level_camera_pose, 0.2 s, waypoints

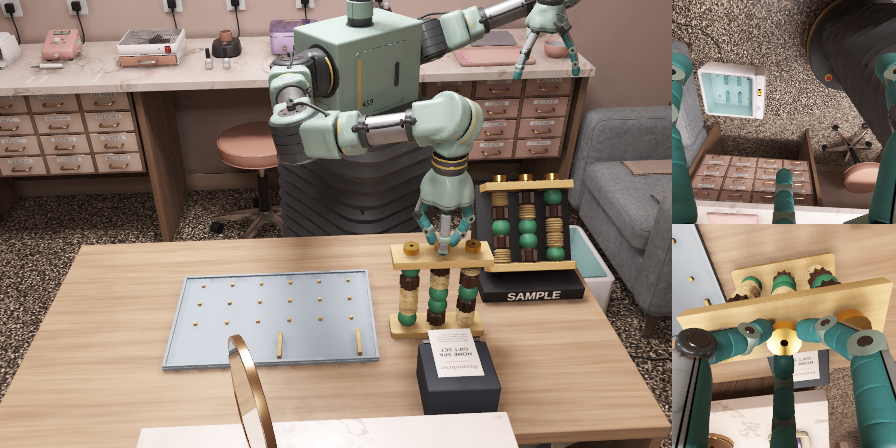R 179 653 943, 0 100 0, 79 0 -61, 23, tips 0 -19 145, 16 10 146, -17 10 146. L 476 520 1477, 0 100 0, -78 0 -62, 142, tips 0 82 147, 71 -41 147, -71 -41 147. Base. Camera 859, -1 54 84, 100 2 0
R545663486500600500579500439023t500500500i500500500m500500500 L619630619500600500422500438142t500500500i500500500m500500500 B500500500

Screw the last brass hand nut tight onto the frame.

R545662485500600500600500506033t500493500i506503500m495503500 B500500501
